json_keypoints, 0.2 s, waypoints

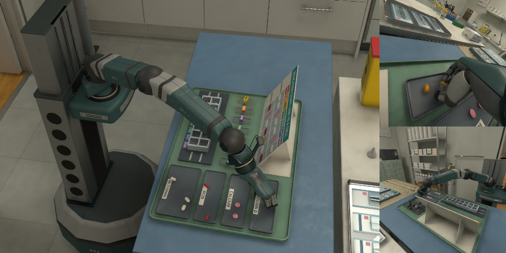R 753 -406 3, 18 14 -97, 66 -75 1, 2, tips 18 33 106, 19 56 107, 6 44 73. Base. Camera 780 -1377 1275, -19 69 -70, 97 23 -3
{"arm": {"points": [731.2, -422.6, 120.1, 745.6, -397.8, 3.1, 759.9, -414.1, 3.4], "thumb": [17.8, 33.1, 105.6], "index": [18.7, 56.1, 106.8], "middle": [6.3, 43.6, 72.6]}, "base": [0.0, 0.0, 0.000]}

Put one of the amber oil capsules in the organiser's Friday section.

{"arm": {"points": [731.1, -422.6, 122.2, 746.2, -398.5, 5.2, 759.4, -413.5, 5.5], "thumb": [17.9, 34.5, 105.0], "index": [18.7, 53.8, 105.9], "middle": [6.3, 43.6, 69.7]}, "base": [0.1, 0.0, -0.001]}
